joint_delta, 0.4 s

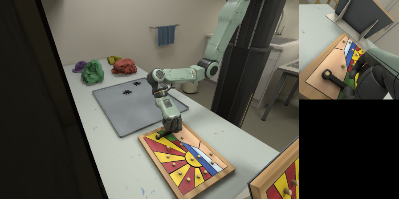R joints 2 15 85 41 -94 -84, 567 117 46, 6 6 -100, 7 100 6, 11, tips 22 35 128, 24 77 130, 8 53 85, -13 50 75. Torso joints 714. Base. Camera 940 547 566, -44 -73 -53, -85 52 -2

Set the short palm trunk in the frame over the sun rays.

R557438603489512591499t500500500i500501500m500500505r500498503 B500500500
